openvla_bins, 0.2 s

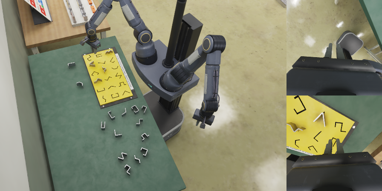R -364 -327 1828, -6 54 84, -79 -54 30, 13. L 335 174 1474, -6 54 84, -91 -38 18, 13. Base. Camera 1457, 6 -54 -84

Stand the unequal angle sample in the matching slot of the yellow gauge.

94 140 118 126 143 152 31 128 128 128 128 128 128 31 128 128 128
